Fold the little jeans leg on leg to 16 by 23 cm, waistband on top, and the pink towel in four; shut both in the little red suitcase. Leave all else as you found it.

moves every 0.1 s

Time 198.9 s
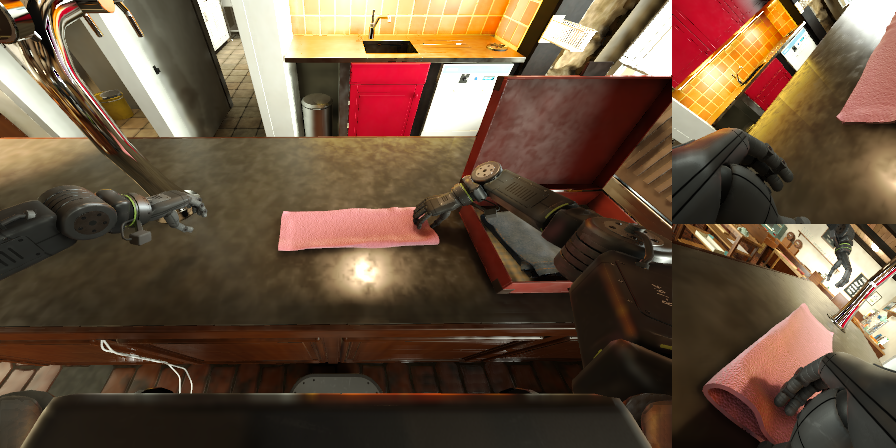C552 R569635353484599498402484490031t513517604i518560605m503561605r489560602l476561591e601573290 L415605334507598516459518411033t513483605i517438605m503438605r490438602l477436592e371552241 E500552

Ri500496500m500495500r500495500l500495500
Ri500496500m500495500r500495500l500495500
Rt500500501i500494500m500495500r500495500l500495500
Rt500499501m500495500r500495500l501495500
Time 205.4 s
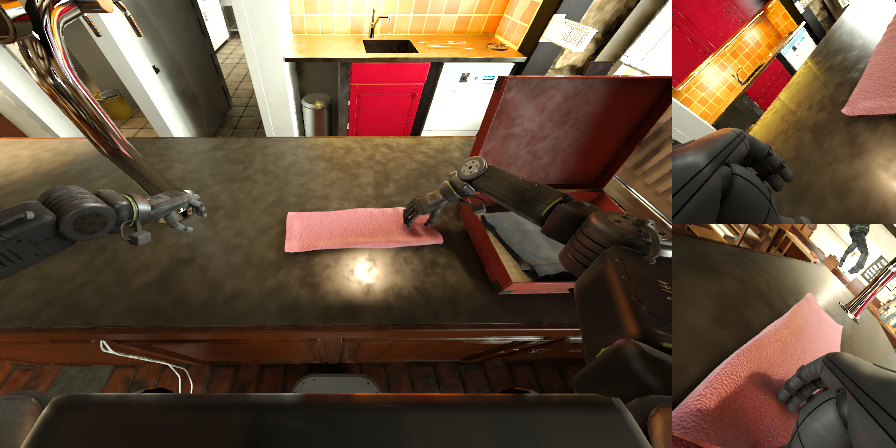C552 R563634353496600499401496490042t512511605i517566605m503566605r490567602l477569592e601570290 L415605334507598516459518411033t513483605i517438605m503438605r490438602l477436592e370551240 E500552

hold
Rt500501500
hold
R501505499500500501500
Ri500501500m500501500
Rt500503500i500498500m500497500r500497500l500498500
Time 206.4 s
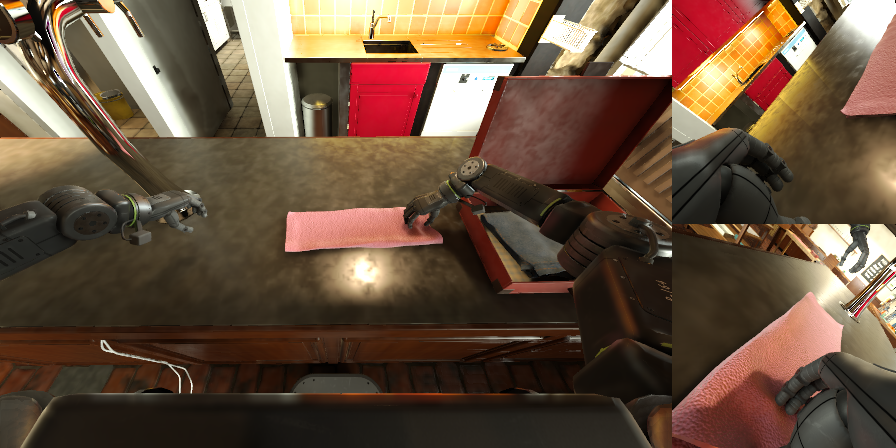C552 R563635354496600500401496490038t512511604i518562605m503562605r490562602l477564592e601570290 L415605334507598516459518411033t513483605i517438605m503438605r490438602l477436592e371552241 E500552

Rt500505500m500495500r500495500l500495500
Rt500501500i500495500m500495500r500495500l500495500
Ri500495500m500495500r500495500l500495500
Ri500495500m500495500r500495500l500495500
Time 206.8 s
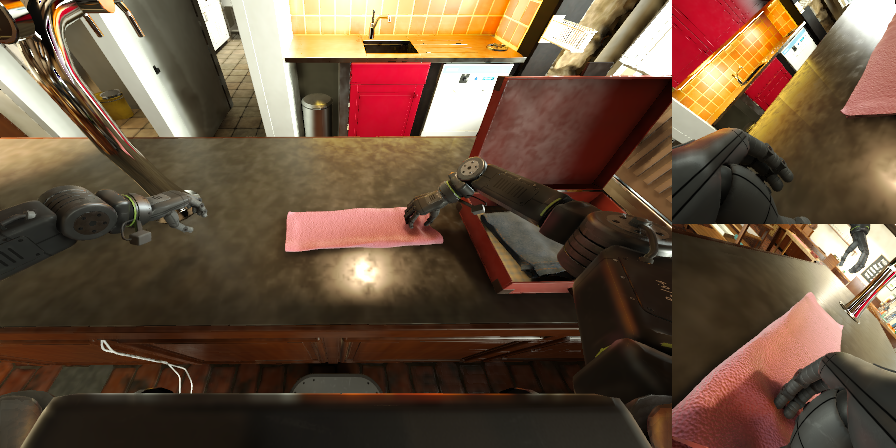C552 R563635354496600500401496490035t512511604i518558606m503558606r490556602l477558592e601570290 L415605334507598516459518411033t513483605i517438605m503438605r490438602l477436592e371552241 E500552

Ri500494500m500494500r500495500l500495500
Ri500494499r500495500l500495500
Ri500493499m500494499r500495500l500495500
Ri500493499m500493499r500495500l500495500
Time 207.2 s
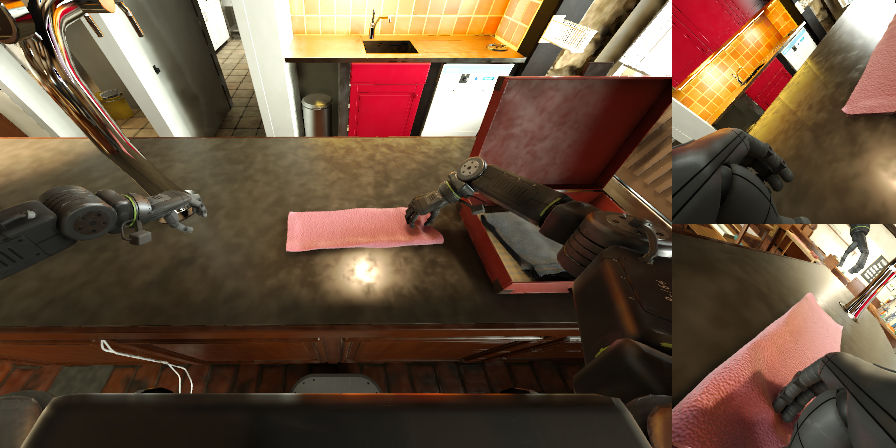C552 R563635354496600500401496490032t512510604i517554606m503554606r490550602l477552592e602570290 L415605334507598516459518411033t513483605i517438605m503438605r490438602l477436592e371552241 E500552

Rr500495500l500494500
Ri500495500m500495500r500495500l500494500
Ri500495500m500495500r500495500l501494500
Ri500495500m500495500r500494500l501494500
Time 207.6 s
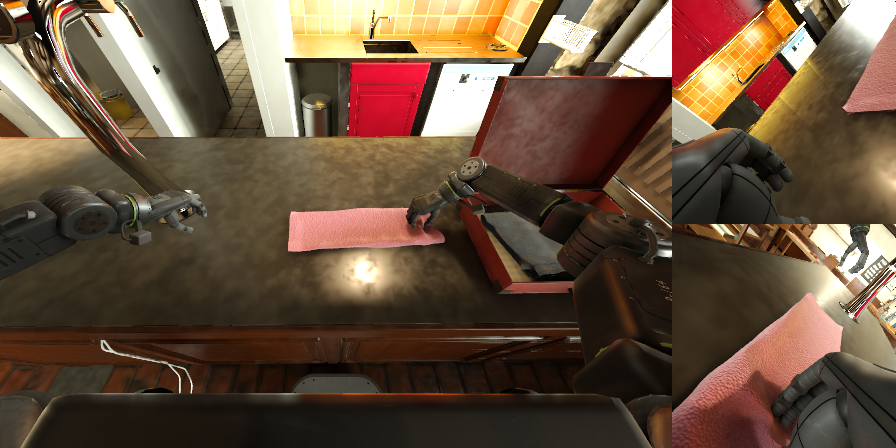C552 R563635354496600500401496490026t512510604i517549606m503549606r490544602l476544592e602570290 L415605334507598516459518411033t513483605i517438605m503438605r490438602l477436592e371552241 E500552

Ri500494499m500494499r500494500
Rt500502500i500493499m500494499
Rm500494500
Ri500495499m500495500
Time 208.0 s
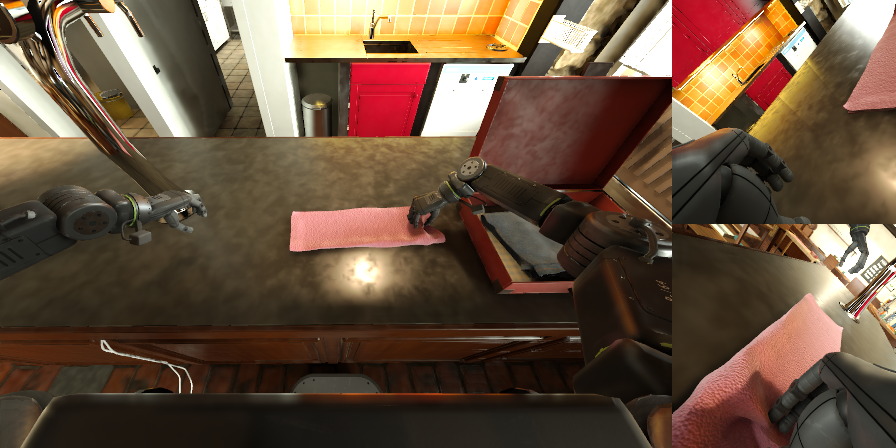C552 R563635354496600500401496490020t512510604i517543606m503543606r489538603l477540592e602570290 L415605334507598516459518411033t513483605i517438605m503438605r490438602l477436592e371552241 E500552

Ri500495498m500494499
Rt502524496i499492497m500495497
Rt504540488i498485492m501492495
Rt506550478i498479488m501489493
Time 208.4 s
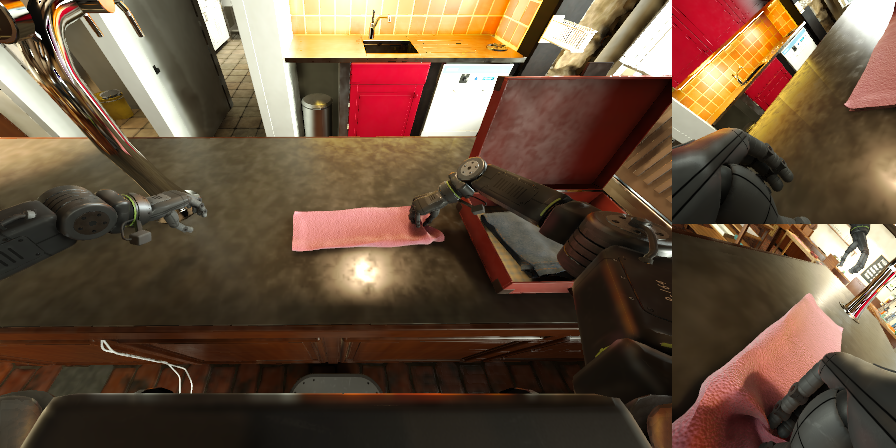C552 R563635354496600500401496490006t512519604i517537604m503539604r490538602l477540592e601570290 L415605334507598516459518411033t513483605i517438605m503438605r490438602l477436592e371552241 E500552

Rt506543478i498480487m501488493
Ri497479487
Rt506542477i497478486m501489494
hold
Rt506543476
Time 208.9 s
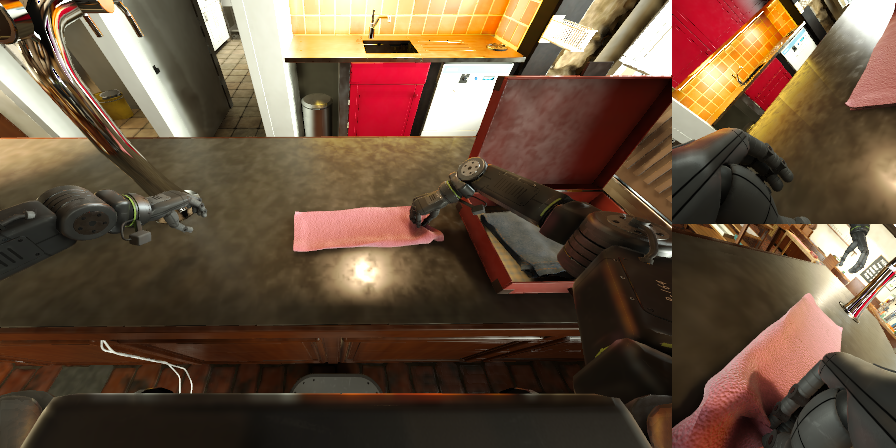C552 R563635354496600500401496490001t513523604i517537604m504536604r489539603l477540592e601570290 L415605334507598516459518411033t513483605i517438605m503438605r490438602l477436592e371551241 E500552

hold
Rt506544476
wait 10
R500499499
R499493498
R499487498500500500500
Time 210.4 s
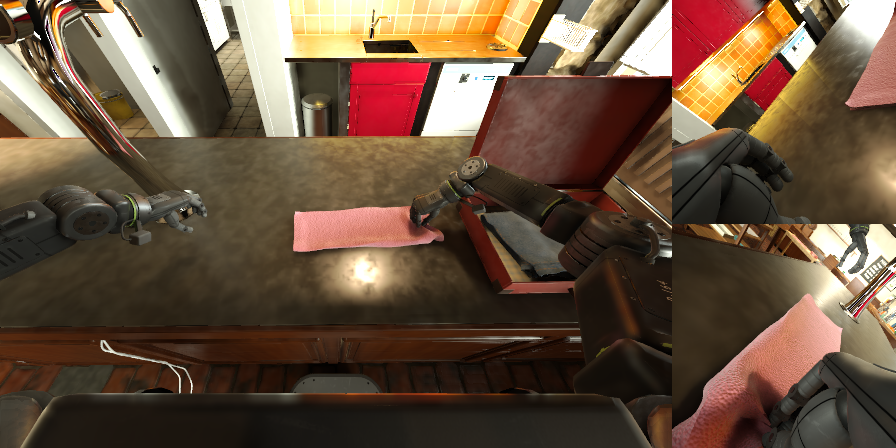C552 R563634353496600499401496490001t513524604i517538604m503537604r489539603l477540592e602570290 L415605334507598516459518411033t513483605i517438605m503438605r490438602l477436592e370552240 E500552

R498481498500500499500t506543475
R496474498
R493470498500500499500e504484500
R490467498500500499500e503482502
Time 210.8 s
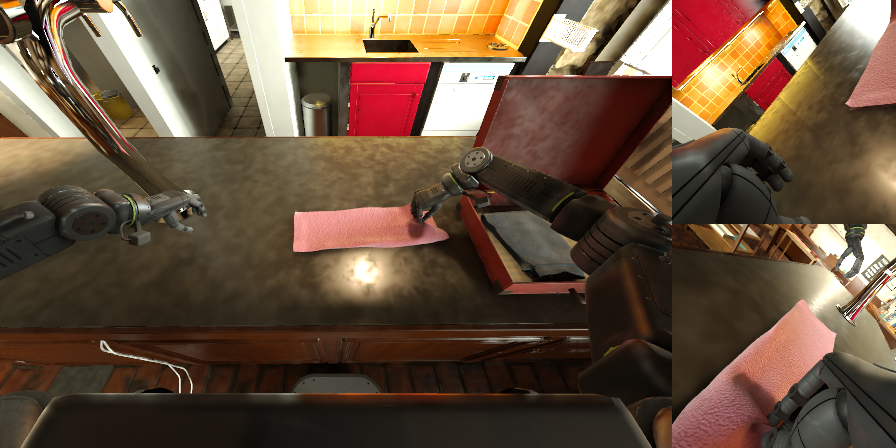C552 R561626353497600500401497490001t513524604i518538604m503537604r489538603l477540592e604566289 L415605334507598516459518411033t513483605i517438605m503438605r490438602l477436592e370551240 E500552

R486467498
R482467498500501499500
R479468498500501498500
R477470497
